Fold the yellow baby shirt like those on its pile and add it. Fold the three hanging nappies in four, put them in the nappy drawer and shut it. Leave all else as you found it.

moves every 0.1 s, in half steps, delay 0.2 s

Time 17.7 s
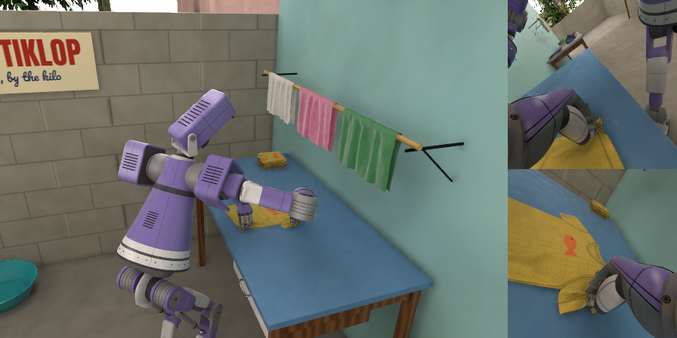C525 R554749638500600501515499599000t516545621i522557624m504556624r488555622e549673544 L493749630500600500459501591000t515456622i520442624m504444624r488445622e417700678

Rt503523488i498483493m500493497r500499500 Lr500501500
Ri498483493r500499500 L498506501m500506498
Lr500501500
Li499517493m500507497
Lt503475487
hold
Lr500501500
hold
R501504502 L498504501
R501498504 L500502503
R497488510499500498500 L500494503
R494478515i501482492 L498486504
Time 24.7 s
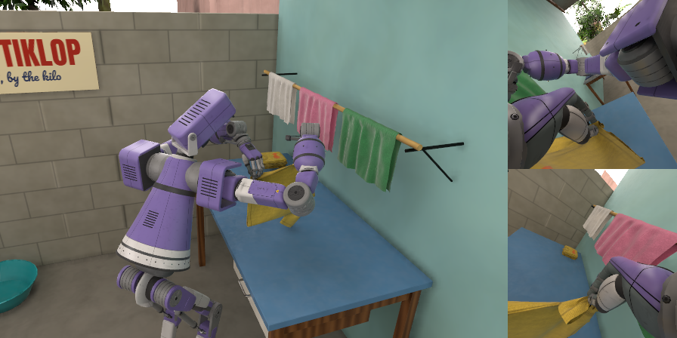C525 R557657625504597525514475596000t513546622i517556625m503556625r488550622e542657529 L503672604514597479445525579000t515455622i520442625m504445624r488447622e432657679

R484516538 L485514537
R482516542500500500500 L483518541501502502500
R480518546498500501500 L482520542501504502500
R481520545 L482520542
R483522543 L483520541501502502500
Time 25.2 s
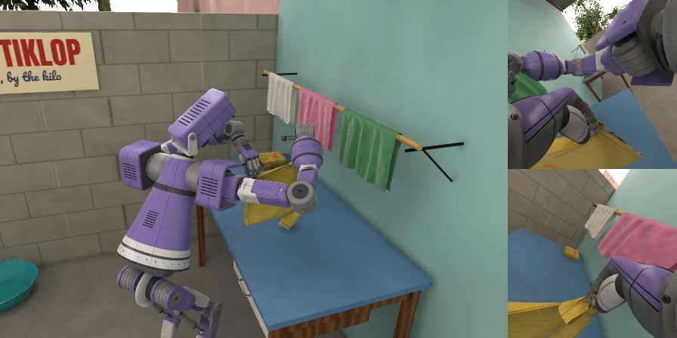C525 R553661636504597524514476596000t513546622i517556625m503556625r488550622e547659538 L499676614513597480446524581000t515455622i520442625m504445624r488447622e425663683

R482522539498500501500 L484520538504502502500
R484522535 L485520537
R487522533497500500500 L486522534501502502500
R487524533 L486524531502502503500
R486526534 L487526533502502503500
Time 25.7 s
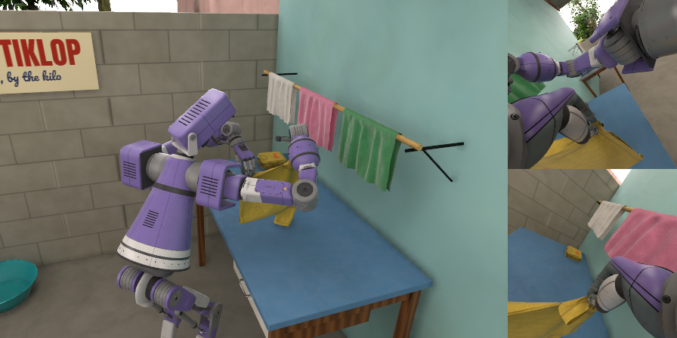C525 R549667646503598522514478597000t513546622i517556625m503556625r488550622e550663548 L495682625512597481447522582000t515455622i520442625m504445624r488447622e418668686

R486528534497500500500 L487528533504502502500
R487530533496500501500 L487530533504502502500
R487530533 L486532531504504502500
R486532531497500500500 L488530530e479510506
R486534531497500500500 L488532530504502502500
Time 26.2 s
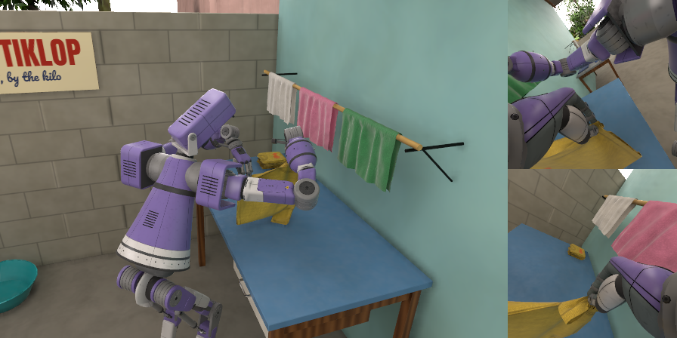C525 R546674654503598519514480597000t513546622i517556625m503556625r488550622e552666555 L492689633510598484448519583000t515455622i520442625m504445624r488447622e414672687

R486532531496500501500 L486532531504502502500
R488532530496500501500 L488532530502502503500
R489534531497500500500 L488532530502502503500
R488532530497500500500 L489532529504502502500
R486532528496500501500 L489532529504502502500
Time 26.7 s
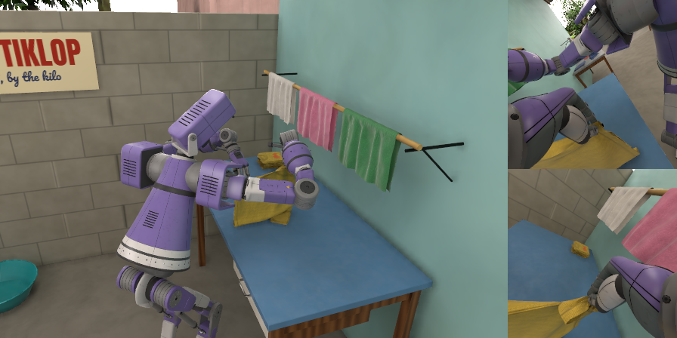C525 R542684664502599516514484598000t513546622i517556625m503556625r488550622e553671566 L488698642507599486450516585000t515455622i520442625m504445624r488447622e407677689

R486530528496500501500e499508528 L486530528504504502500
R489530529497500500500 L488530527504504502500
R489528529497500500500 L488530527504502502500
R488530530497500500500 L488530527504502502500
R488530530497500500500 L488530527504502502500
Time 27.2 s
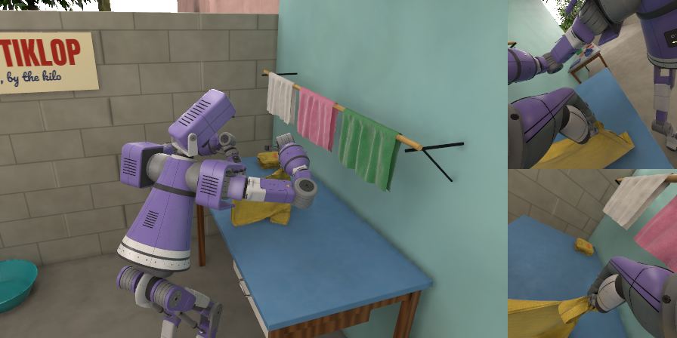C525 R539691670502599513514487598000t513546622i517556625m503556625r488550622e553674572 L485706649506599489452512587000t515455622i520442625m504445624r488447622e404680689

R488532530496500501500 L488530530504502502500
R486532531496500501500 L486532531504502502500
R486534531496500501500 L488532530504504502500e488504501
R486534531 L488534530504504502500
R486534531497500500500 L488534530504502502500
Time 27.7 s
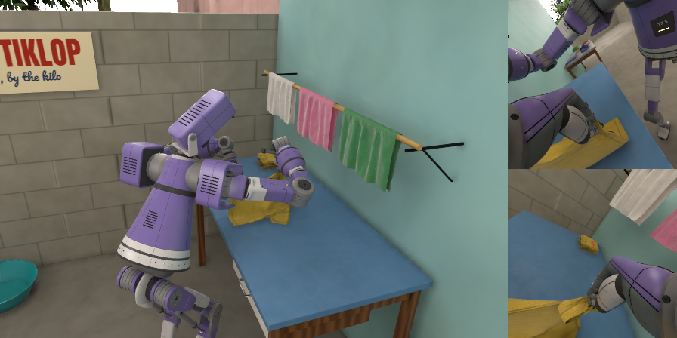C525 R535700679501600509514491599000t513546622i517556625m503556625r488550622e551678581 L481714657504600492454509588000t515456622i520442625m504445624r488447622e400683689

R486534531496500501500 L488534530504502502500
R488532530496500501500 L488532530504504502500
R489530529497500500500 L488530527504504502500
R488530527497500500500 L490528526504502502500
R490528526497500500500 L488526524504502502500
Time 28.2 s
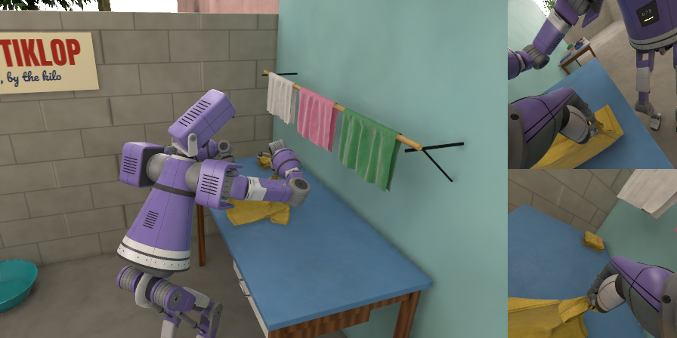C525 R532709687500600505514495599000t513546622i517556625m503556625r488550622e548682590 L478723665502600496457505590000t515456622i520442625m504445624r488447622e398685689

R490524523497500500500 L490526523504502502500
R490522520497500500500 L490524520504502502500
R492522519 L492520519
R492518516498500501500e494500515 L494516515501502502500
R495514514 L496514511
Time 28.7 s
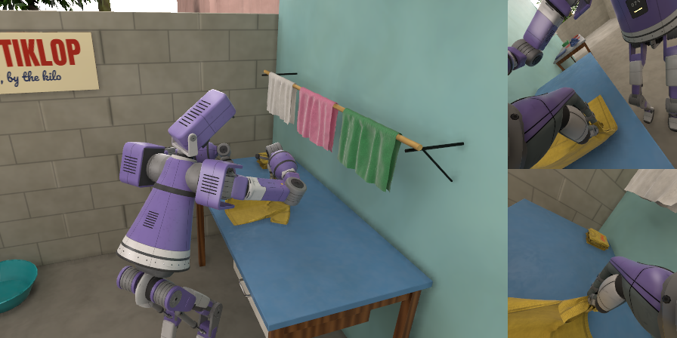C525 R529716694500600502514498599000t513546622i517556625m503556625r488550622e545686598 L475731672500600499458501591000t515456622i520442625m504445624r488447622e396688688

R497508510 L498510507
R498504504 L498506507503500500500
R498502501499500498500
hold
hold
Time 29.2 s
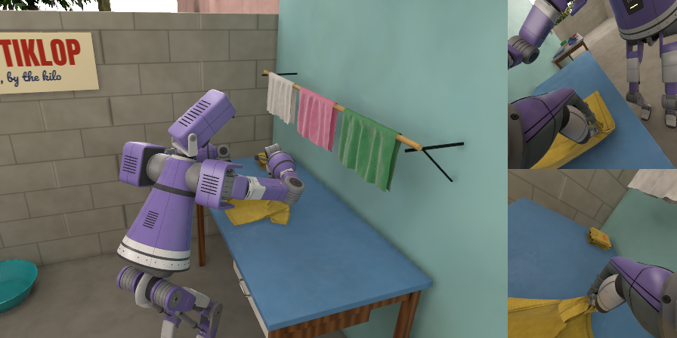C525 R528719696500600501514499599000t513546622i517556625m503556625r488550622e544686600 L474733674500600500459500591000t515456622i520442625m504445624r488447622e396688688

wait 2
R500502503 L498504501
R498508507 L496508505
R494514512 L494514512
R492518519498500501500 L492518519
R492522522 L492522522e497500500
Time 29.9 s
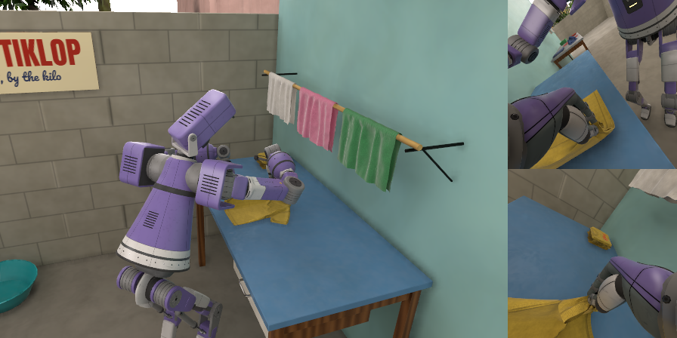C525 R528719696501600501514499599000t513546622i517556625m503556625r488550622e544686601 L474734674500600500459500591000t515456622i520442625m504445624r488447622e395689688

R492524522 L492522522
R492526522 L490522520
R492526519 L491522517499502498500
R494524515 L494518515
R496518508 L497512510500500500500
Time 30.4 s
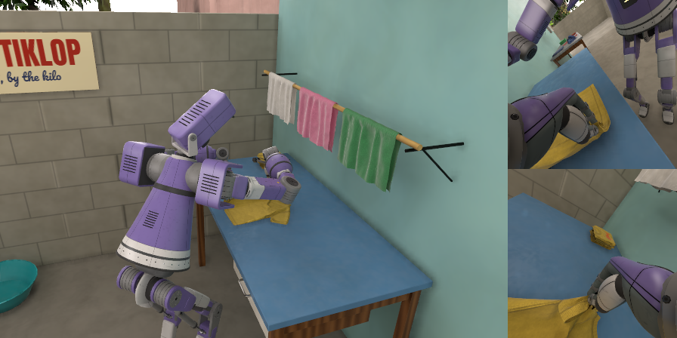C525 R526725702500600500514500599000t513546622i517556625m503556625r488550622e540688605 L472739680500600500459500591000t515456622i520442625m504445624r488447622e394690687

R502514499 L500508503
R504512492 L500506497
R508510484 L502502496
R512510476 L504502495
R514510472 L504502492
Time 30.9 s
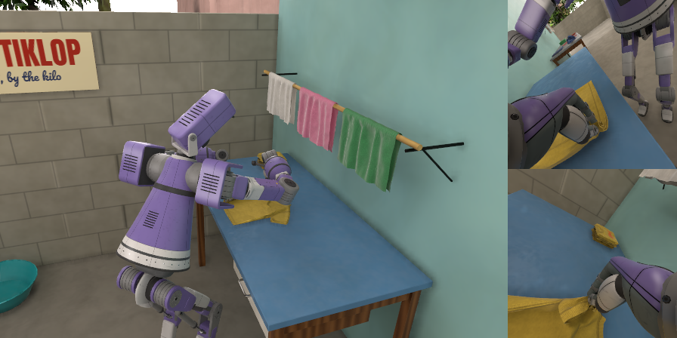C525 R525730703500600500514500599000t513546622i517556625m503556625r488550622e539690606 L471743682500600500459500591000t515456622i520442625m504445624r488447622e394691687

R514510469 L504502492
R511510471 L502502493
R513512475 L504502495
R511514479 L504502495
R508518481498498501500 L505504494
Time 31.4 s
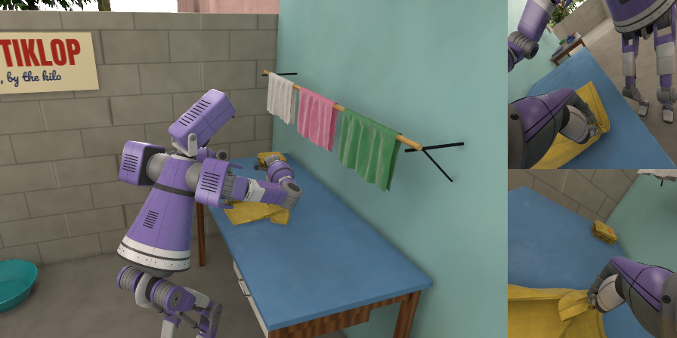C525 R529733695500600500514500599000t513546622i517556625m503556625r488550622e543692597 L472743680500600500459500591000t515456622i520442625m504445624r488447622e395692687

R509520483 L504504492
R509524483 L502504493
R507528482 L502506493
R506526485 L502506493
R506524485 L502504493
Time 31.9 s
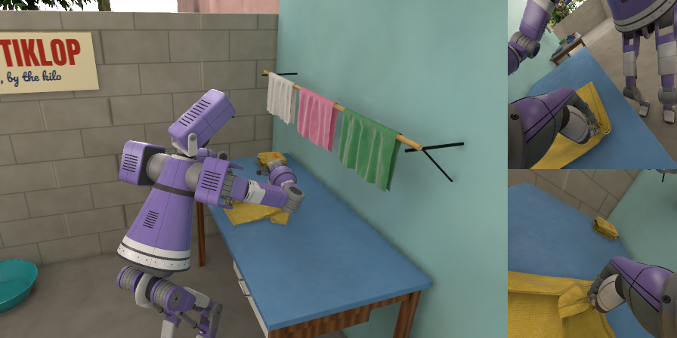C525 R531739690500600500513500599000t513546622i517556625m503556625r488550622e544694592 L473744678500600500459500591000t515456622i520442625m504445624r488447622e395692686

R506522488 L501502494
R504516492 L502502496
R502510493
R500504497
hold
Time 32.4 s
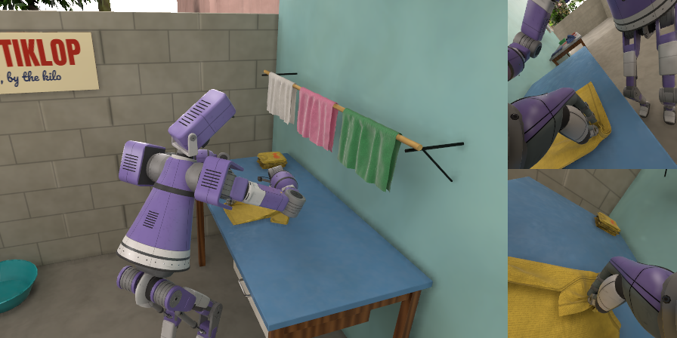C525 R533744687500600500513500599000t513546622i517556625m503556625r488550622e544695589 L473745677500600500459500591000t515456622i520442625m504445624r488447622e396693686

hold
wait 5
Rt505517492i502486494m501495498r499504500 Lt503482491i500513495m501502498r500497500
Rt503497500i503501499m501507500r499514501 Lt501502499i501499499m500491501r500492500
Rt502476503i503515500m501512500r500524500 Lt500522502i501486500m500487501r500480500
Rt501471503i502516500m500517500r501518500 Lt499527503i501482501m500482502r500484500
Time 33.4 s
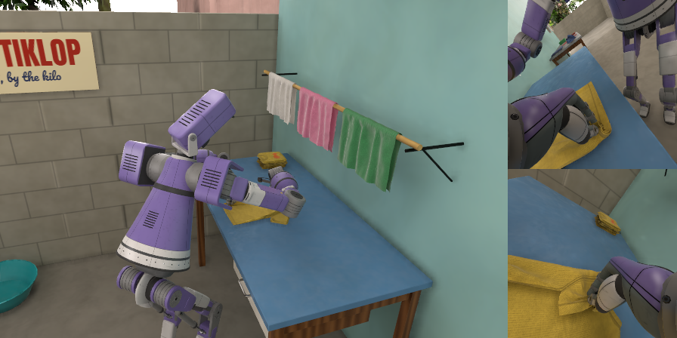C525 R532745687500600500513500599000t514545622i519557625m504558625r487555622e544695589 L473745677500600500459500591000t516456622i520441625m504443624r488443622e396693686

Rt500476502i501517501m500515501r501509499 Lt499523502i500485501m500486501
Rt500490500i500508500m500509500r500506499 Lt500510500i500494500m500492500r500494500
Rt500498500m500503500 Lr500495500
Rr500503500
hold
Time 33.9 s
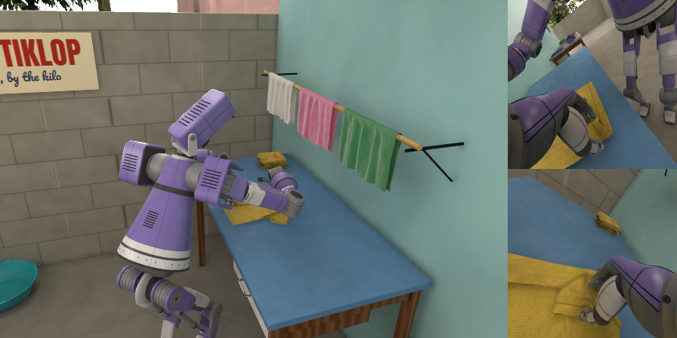C525 R532745687500600500513500599044t515517625i521576626m504576625r487575621e544695589 L473745677500600500459500591043t515482624i521424625m504424625r488425622e396693686

hold
R500500497 L500500497
hold
R499500496 L502502496
R498500494 L502502496
R499500493500502500500 L502500496
R501500494 L504500495
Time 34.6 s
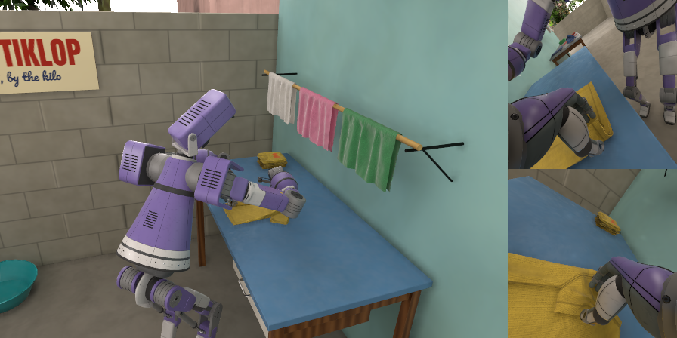C525 R532745686500600500513500599044t515517625i521576625m504576625r488577621e544695588 L474745676500600500459500591044t515483624i521424625m504424625r488423622e396693686

R499502493 L502502493
R499502493 L502502493
R498500494502500499500 L504500495
R499500496 L504500495
R499500496 L502500493
